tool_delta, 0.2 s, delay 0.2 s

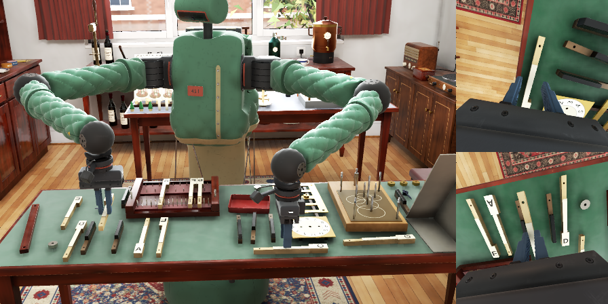R -347 588 1173, 0 100 0, -100 0 -8, 11. L 146 647 1105, 0 100 0, -2 0 100, 40. Base. Camera 1490, 0 34 94, 100 1 0

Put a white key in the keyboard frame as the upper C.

R407445489500500501489 L500500500
